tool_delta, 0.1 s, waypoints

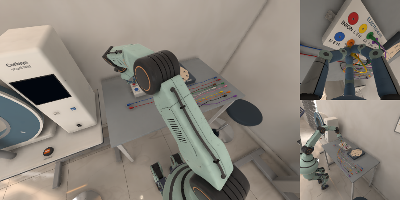R -110 510 568, 33 91 26, 77 -42 48, 3, tips 0 -5 144, 11 5 146, -11 4 146. Base. Head -22 52. Camera 629, 0 79 62, 100 0 0

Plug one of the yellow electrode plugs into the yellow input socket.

R537532533474499493498t500503499i477495486m523495487 B500500500 E502499
